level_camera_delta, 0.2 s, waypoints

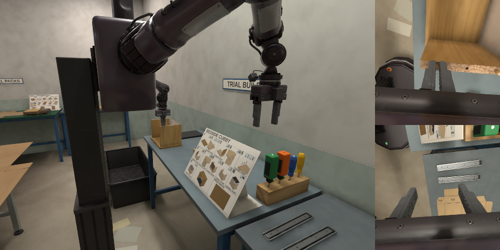R 260 145 620, 0 100 0, 91 0 41, 70. L -190 360 1452, 0 100 1, 91 -1 42, 6. Base. Camera 556, 0 24 97, 100 0 0

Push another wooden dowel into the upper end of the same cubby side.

R500500501 L500502500500500500494 B500500500
